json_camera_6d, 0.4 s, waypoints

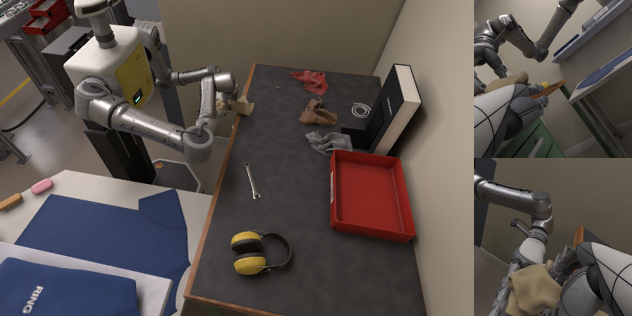R -43 -269 1337, -3 62 79, 23 -76 61, 40, tips 14 24 134, 25 80 135, 7 80 135, -11 79 131. L -97 -214 1451, 2 98 21, -2 -21 98, 39, tips 31 -105 101, 29 -153 107, 4 -167 108, -19 -153 106. Base. Camera 1820, -1 -62 -78
{"right": {"position": [-0.043, -0.269, 1.337], "rotation": [-0.973, -0.196, 0.119, 0.228, -0.763, 0.605], "gripper": 0.040, "thumb": [0.014, 0.024, 0.134], "index": [0.025, 0.080, 0.135], "middle": [0.007, 0.080, 0.135], "ring": [-0.011, 0.079, 0.131]}, "left": {"position": [-0.097, -0.214, 1.451], "rotation": [-1.000, 0.022, -0.018, -0.022, -0.210, 0.977], "gripper": 0.039, "thumb": [0.031, -0.105, 0.101], "index": [0.029, -0.153, 0.107], "middle": [0.004, -0.167, 0.108], "ring": [-0.019, -0.153, 0.106]}, "base": [0.000, 0.000, 0.000]}

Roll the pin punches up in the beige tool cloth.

{"right": {"position": [-0.044, -0.266, 1.340], "rotation": [-0.974, -0.196, 0.118, 0.227, -0.761, 0.608], "gripper": 0.070, "thumb": [0.012, 0.008, 0.134], "index": [0.025, 0.094, 0.135], "middle": [0.007, 0.093, 0.135], "ring": [-0.011, 0.094, 0.131]}, "left": {"position": [-0.097, -0.216, 1.449], "rotation": [-1.000, 0.028, -0.012, -0.017, -0.201, 0.979], "gripper": 0.039, "thumb": [0.031, -0.104, 0.101], "index": [0.029, -0.155, 0.104], "middle": [0.004, -0.167, 0.110], "ring": [-0.019, -0.161, 0.099]}, "base": [0.000, 0.000, 0.000]}
